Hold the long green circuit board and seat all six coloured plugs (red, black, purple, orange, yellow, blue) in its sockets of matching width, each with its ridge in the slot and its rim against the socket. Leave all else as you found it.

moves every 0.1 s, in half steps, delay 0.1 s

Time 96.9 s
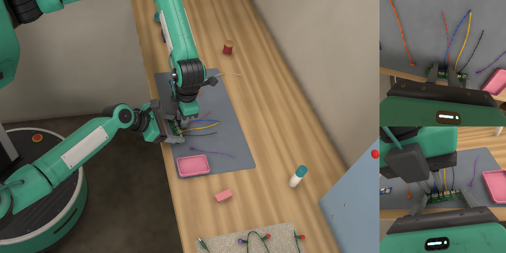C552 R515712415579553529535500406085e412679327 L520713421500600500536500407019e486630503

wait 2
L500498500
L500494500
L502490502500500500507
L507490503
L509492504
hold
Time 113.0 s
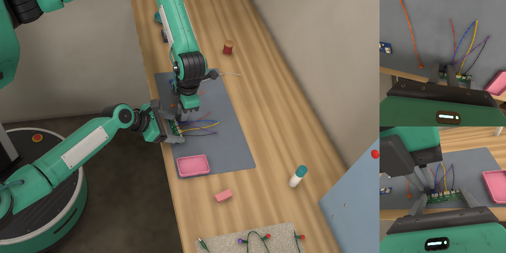C552 R515712415579553529535500406085e412679327 L520711427500600500536500407020e485630508

L498500498498492498494
L497500497495484495500
L500500498492476493500
L500500498490470494500
L499500496490468494500
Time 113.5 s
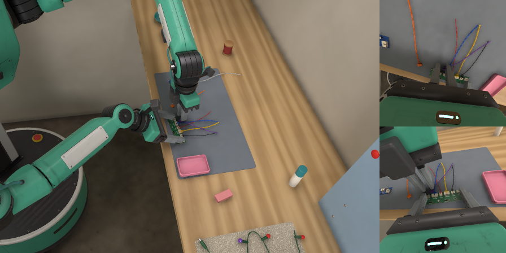C552 R515712415579553529535500406085e412679327 L520711426504600495551493414014e484630511

L499498496490468494500
L499498496490470494500
L500500498492474493500
L500504498495482495500
L500506498498490498500
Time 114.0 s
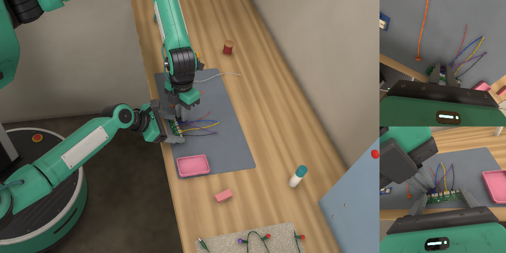C552 R515712415579553529535500406085e412679327 L520712425512599489570483431014e482631515

L500508498
L500510498
hold
hold
L500502500500500500495
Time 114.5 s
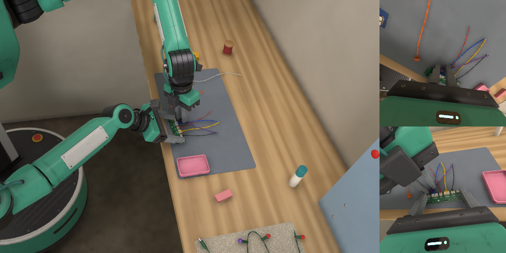C552 R515712415579553529535500406085e412679327 L521713425512599488572483432014e483632514

hold
L500502500500500498497
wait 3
L500502498
hold
hold
L500496500500504502500
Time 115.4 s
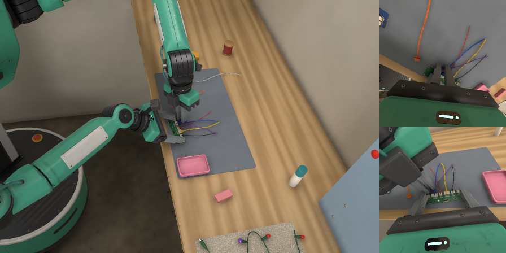C552 R515712415579553529535500406085e412679327 L521713425513598488572483432009e483632514

L498490500503508503500
L498488502507514505500e503490487
L499490504510520508500e506488480
L497492507512524510500
L497494507512526510500
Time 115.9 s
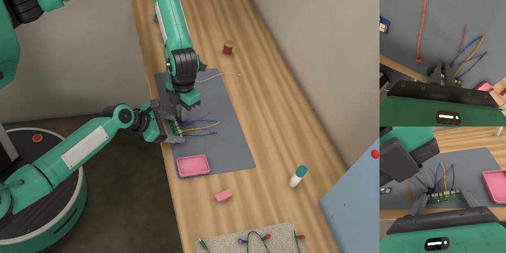C552 R515712415579553529535500406085e412679327 L520711426508599492565489425009e483630512

L497494505510522508500
L499494504508518507500
L500496502505526503500
L500498500502540500500
L500498500500558500500
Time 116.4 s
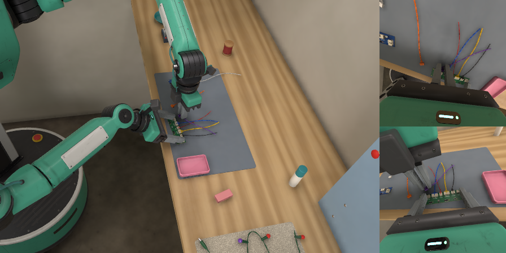C552 R515712415579553529535500406085e412679327 L520710427500600500546500411009e484630509

L498498500498574500500e502504498
L498500500498582500500
L498500498498584498500
L500500500498584498500
L500498500498582500500e502504498
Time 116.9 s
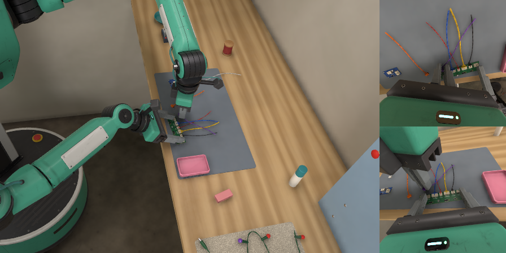C552 R515712415579553529535500406085e412679327 L520710427500600500471500404009e485632510

L500498500498582500500
L498498498498584498500
L498500498500584498500
L500500498500580500500e503504495
L500498500500566500500
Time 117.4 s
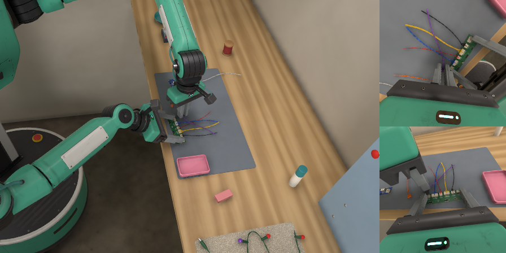C552 R515712415579553529535500406085e412679327 L520710427500600500412500453009e485633510

L498498500498546500500
L498500500498524500500
L500498498500508500500
L500498498
hold
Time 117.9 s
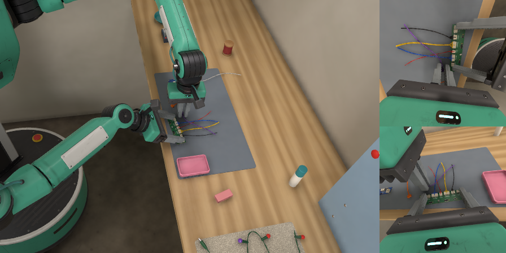C552 R515712415579553529535500406085e412679327 L520710427500600500402500481009e485634510

hold
L502484502500490500500
L506466501500480500500
L508450500500474500500
L511444502502468500500
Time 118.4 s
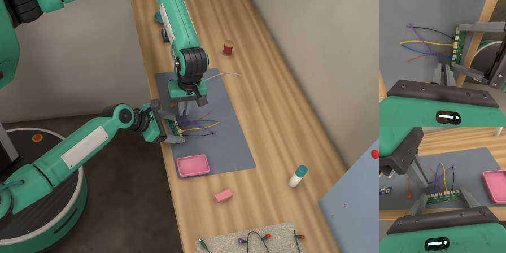C552 R515712415579553529535500406085e412679327 L521705428500600500404500471009e484632511

L515446503502464500500e496472493
L517452502500464500500
L519460504500464500500
L522468507502464500500
L522474507502466500500
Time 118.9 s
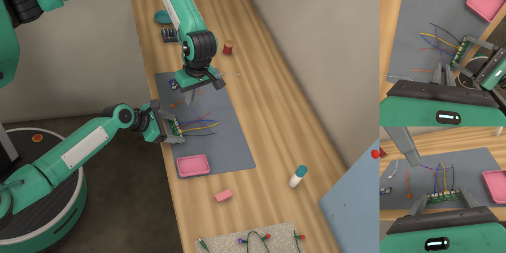C552 R515712415579553529535500406085e412679327 L526692429500600500419500441009e483626510

L522480507500466500500
L525484509500464500500
L527486510502464500500
L525486511502464500500
L525488509500466500500
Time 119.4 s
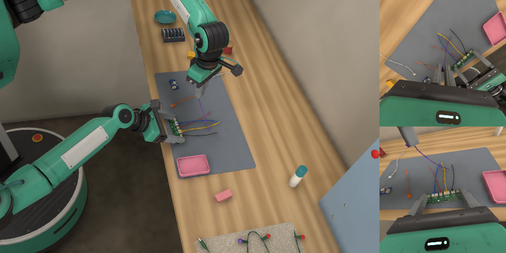C552 R515712415579553529535500406085e412679327 L532688431500600500441500419009e483625509

L526488508500466500500
L526488508502464500500
L525488511502464500500e501490487
L525488511500464498500
L526486508500464498500
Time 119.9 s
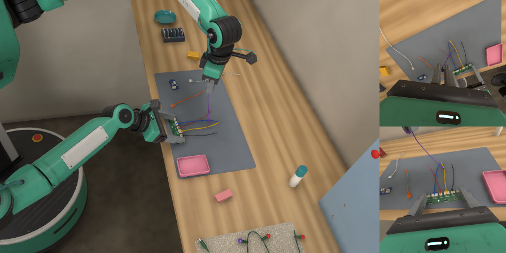C552 R515712415579553529535500406085e412679327 L540684435500600500475500403009e483623507

L526488508502466500500
L525488509502466500500
L525488509500466500500
L520490508500470500500
L513494505500478500500
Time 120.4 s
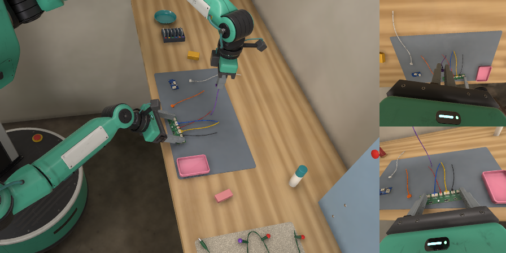C552 R515712415579553529535500406085e412679327 L548681437500600500508500400009e484623505

L507496503
L502498502
L500498500
L500498500502498500500
hold
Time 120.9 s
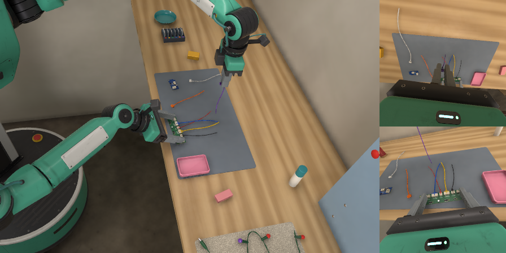C552 R515712415579553529535500406085e412679327 L549681438500600500515500401009e484623504

L498498498500500500500
hold
hold
hold
hold
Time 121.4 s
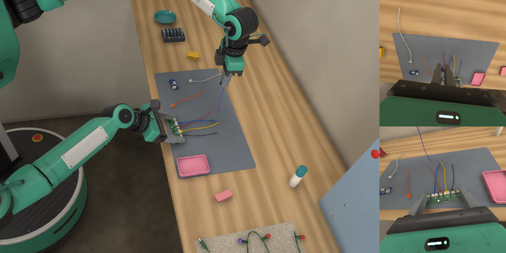C552 R515712415579553529535500406085e412679327 L549681438500600500515500401009e484622504

hold
hold
hold
hold
hold
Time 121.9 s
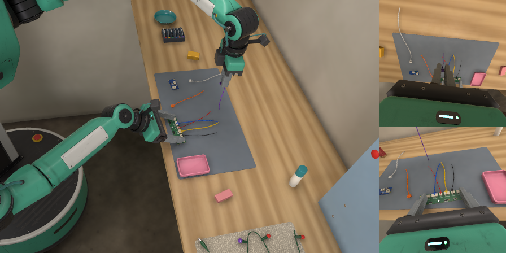C552 R515712415579553529535500406085e412679327 L549681438500600500515500401009e484622504

hold
hold
hold
hold
hold
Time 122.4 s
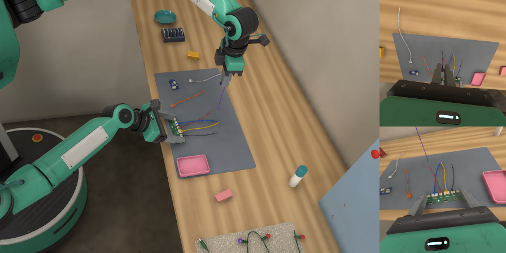C552 R515712415579553529535500406085e412679327 L549681438500600500515500401009e484622504

hold
hold
hold
hold
hold
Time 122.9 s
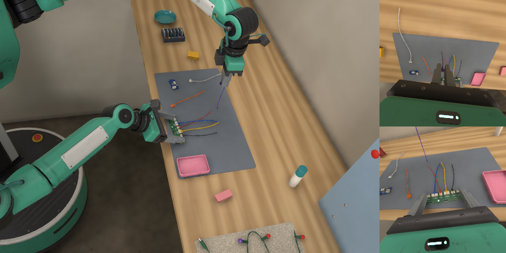C552 R515712415579553529535500406085e412679327 L549681438500600500515500401009e484622504

hold
hold
hold
L475512491500496500500
L451526480500490500500
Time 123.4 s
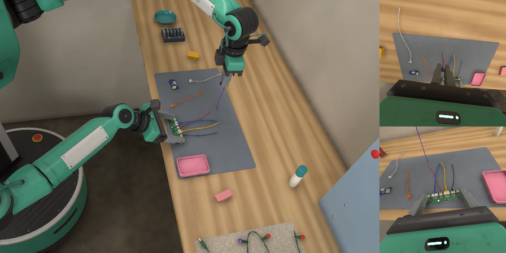C552 R515712415579553529535500406085e412679327 L547682437500600500516500401009e484623505

L438540477500486500500
L433552474500486500500e498506511
L435562475500486502500e501508504
L444566478500486502500
L451570482500488500500
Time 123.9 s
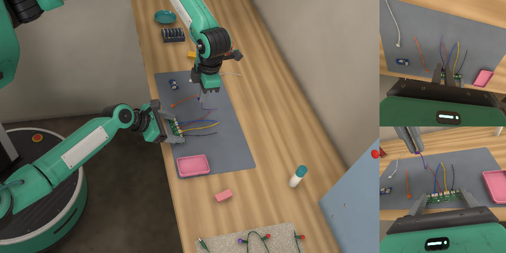C552 R515712415579553529535500406085e412679327 L531697430500600500529500404009e484625508

L458566485500490500500
L460556486500492500500
L464544487498494500500
L471528490
L480512492
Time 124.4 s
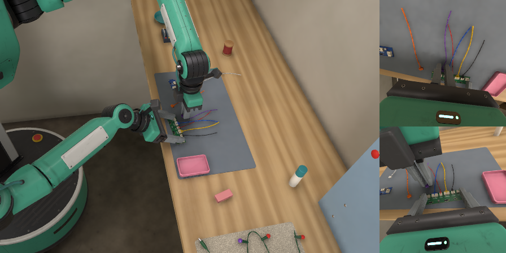C552 R515712415579553529535500406085e412679327 L521711427500600500536500407009e485629508

L487504495
hold
L496500499
hold
hold
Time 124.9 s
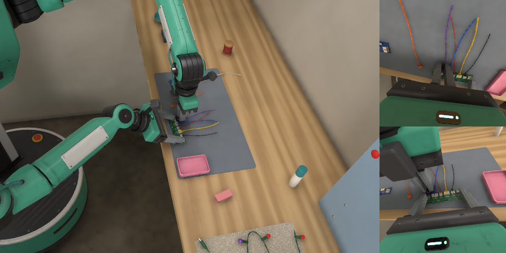C552 R515712415579553529535500406085e412679327 L519712426500600499535499406009e485629508

hold
hold
hold
L498500498
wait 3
L498502500500504500495
L496504499500508500500
L496504499
hold
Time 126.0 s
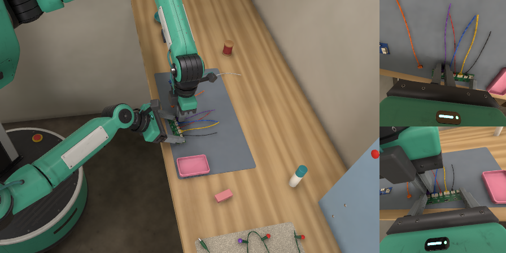C552 R515712415579553529535500406085e412679327 L519713426500600500532500405009e485630508

hold
L498500498500500500510
L498500498500500500504
hold
hold
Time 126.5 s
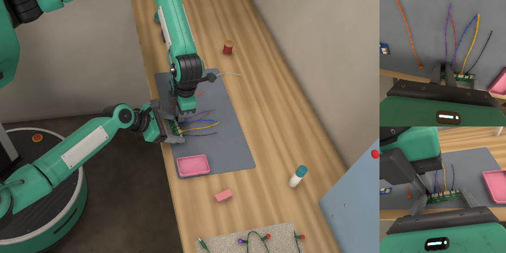C552 R515712415579553529535500406085e412679327 L519713426500600500532500405012e485630508

L498500498
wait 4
L500496498500498500500
L502490498500496500507
L506488501500494500500
L511490502
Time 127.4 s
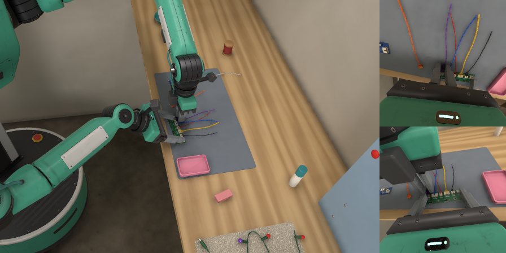C552 R515712415579553529535500406085e412679327 L519712426500600500534500406020e485630508

L507494503500498500500e501494494
hold
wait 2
L500500500
hold
hold
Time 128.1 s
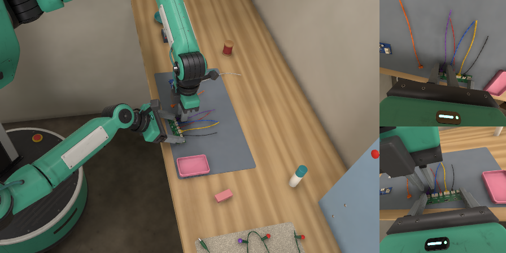C552 R515712415579553529535500406085e412679327 L520711427500600500535500406019e485629507

hold
L498498500500500500487
hold
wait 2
L500502498
L498508500
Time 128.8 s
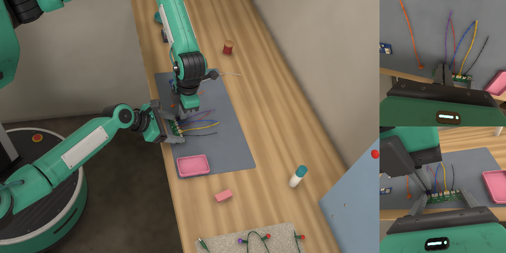C552 R515712415579553529535500406085e412679327 L520711427500600500535500407003e485629508

L498510500
L498508500
L498504498
L495502497
L493502497
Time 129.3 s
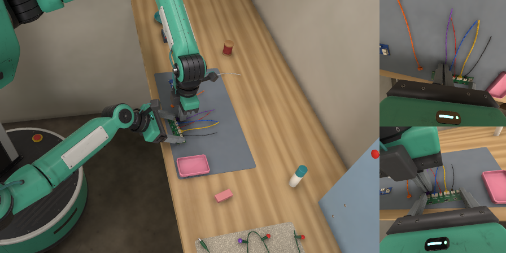C552 R515712415579553529535500406085e412679327 L520713427500600500536500407003e485629507

L491500496
L491498496
L491496496
L491498496
L491498496
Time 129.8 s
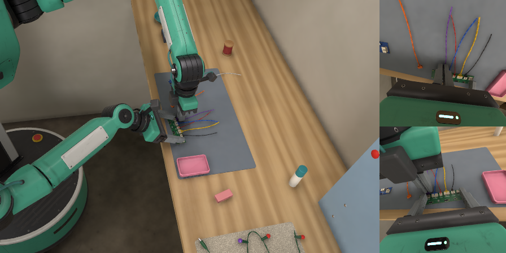C552 R515712415579553529535500406085e412679327 L519713426500600500536500407003e485629507

L489500496
L489502494
L487504495500500502500
L485506495
L485508495
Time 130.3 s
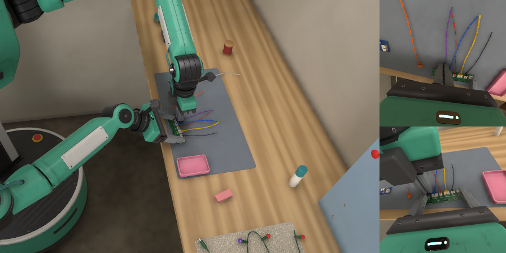C552 R515712415579553529535500406085e412679327 L518713426501600500536500407003e485629507

L484508493
L485508495
L487508495
L491506496
L498504500
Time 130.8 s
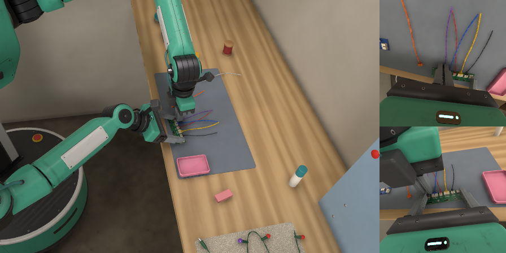C552 R515712415579553530535500406085e412679326 L518713426501600500536500407003e485629507

L504500501
L511494504
L511488504500500500519
L505484503
L502488502
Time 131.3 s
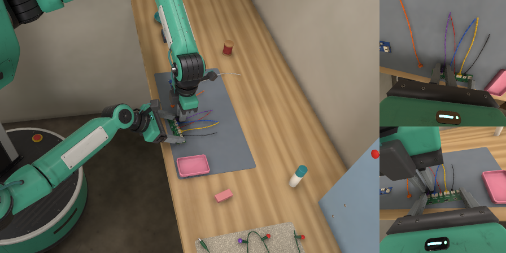C552 R515712415579553530535500406085e412679327 L520711426500600500536500407022e485629507

L500494500
hold
hold
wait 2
L493496508500492500504
L485490518500482500500
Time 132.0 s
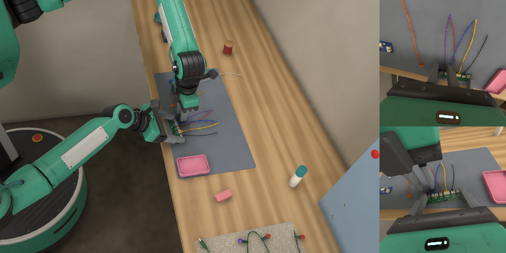C552 R515712415579553530535500406085e412679327 L519710427500600500538500407026e484628509

L479490527500474500500
L476492532500468500500e489516535
L474496532500466500500e488518538
L474500532500466502500e487512534
L481500525502472500500
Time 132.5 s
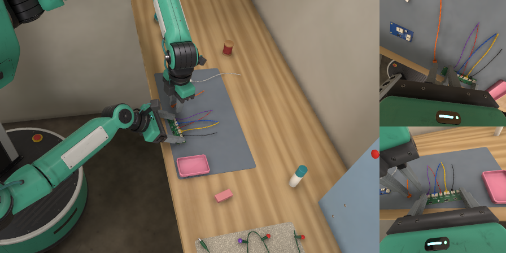C552 R515712415579553530535500406085e412679327 L513709435500600499563500422026e480631519

L485500518502480500500
L492500510500490502500
L497500505
L498500500500500500500
hold
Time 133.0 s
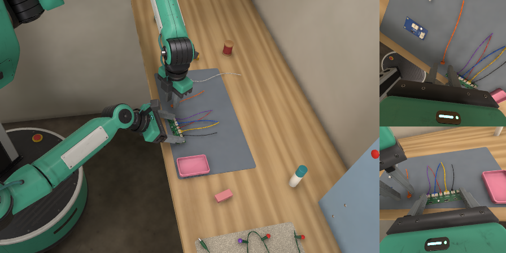C552 R515712415579553530535500406085e412679327 L511709438500600500570500429026e479631522

hold
hold
L498498500
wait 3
L508510507500502500494
L514520515
L511520514500502500496
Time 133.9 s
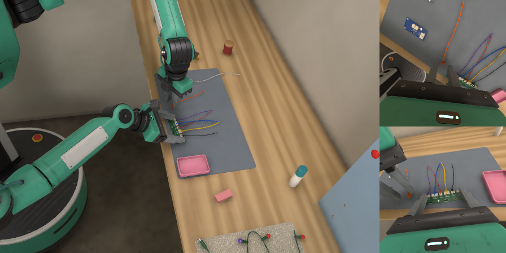C552 R515712415579553530535500406085e412679327 L512711439500600500570500428020e479632523

L505514505
hold
hold
L498500500500500500494
hold
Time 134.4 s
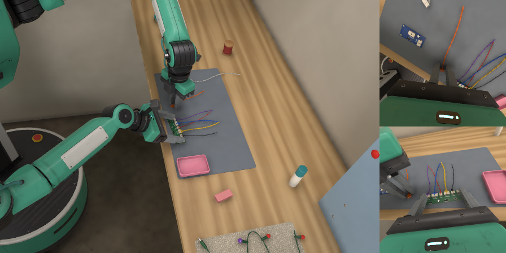C552 R515712415579553529535500406085e412679327 L514713441500600500569500428011e479633523

L498500498500500500496
hold
hold
L500498500
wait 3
L500476500
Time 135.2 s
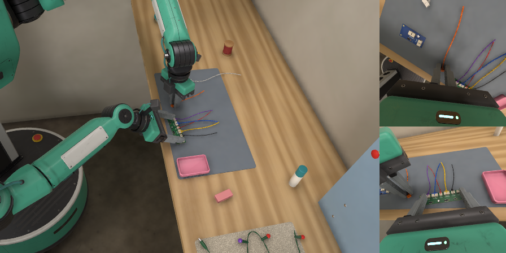C552 R515712415579553529535500406085e412679327 L514713441500600500569500428011e479633523

L505450503
L512424508
L519408512e489470507
L527402510502502500500
L538404504502504500500
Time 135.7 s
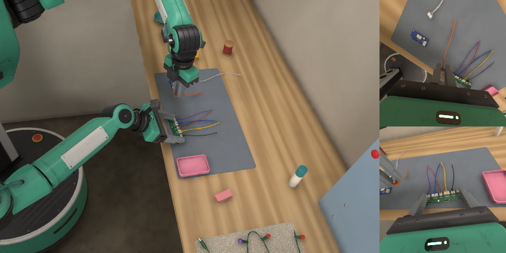C552 R515712415579553529535500406085e412679327 L517695443500600499569500428011e476627525

L554414492500510500500
L567428479500514500500
L575456459500518498500
L581480439500522498500e535482406
L583494430500524498500e536490394
